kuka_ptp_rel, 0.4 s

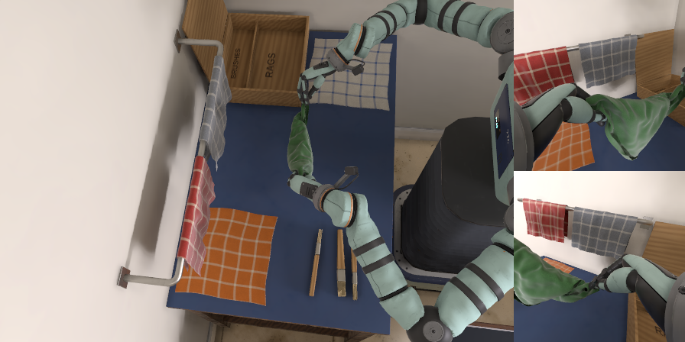R joints 51 50 -30 112 68 -67 86, 564 -103 244, 14 62 -77, 98 0 18, 0, tips 13 46 102, 19 40 105, 7 47 109. L joints 62 63 -47 112 66 -51 92, 568 112 246, 14 -62 -77, -98 0 -19, 0, tips 12 -39 105, 20 -42 105, 3 -35 104. Torso joints 236. Base. Camera 519 560 1364, 13 -37 -92, -99 -12 -9

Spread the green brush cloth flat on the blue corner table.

R: PTP_REL {A1 -6.36, A2 -4.47, A3 -1.15, A4 -1.82, A5 -15.58, A6 8.51, A7 -6.19}
L: PTP_REL {A1 -7.43, A2 -5.36, A3 0.80, A4 -1.90, A5 -17.46, A6 3.91, A7 -0.63}
